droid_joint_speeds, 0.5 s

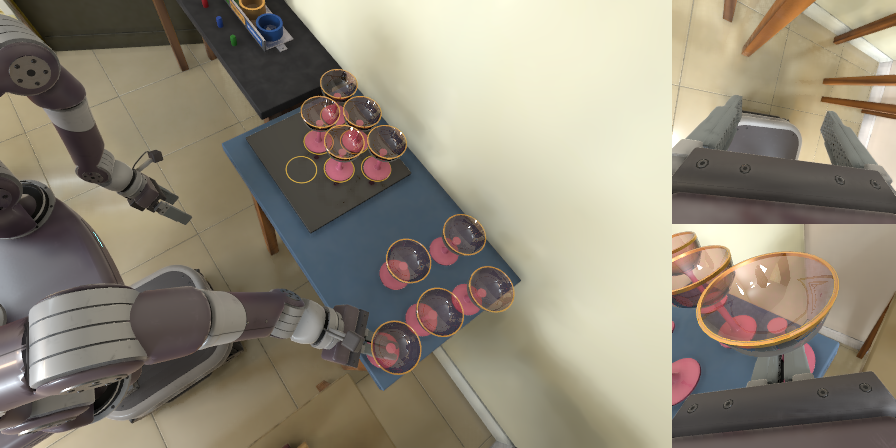R joints 16 1 63 84 50 -40 153, 516 -436 839, 60 -68 -42, -75 -66 0, 9. L joints 14 9 73 111 -40 -41 -149, 304 153 628, 40 -33 -85, 6 -92 39, 94. Torso joints 522. Base. Camera 367 -372 1515, 28 27 -92, 82 -56 9

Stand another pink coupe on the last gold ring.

[-0.14, -0.36, -0.07, 0.32, 0.12, 0.05, -0.14, 0.94, 0.00, 0.00, 0.00, 0.00, 0.00, 0.00, 0.00, 0.00, 0.000, 0.000, 0.000, 0.000]
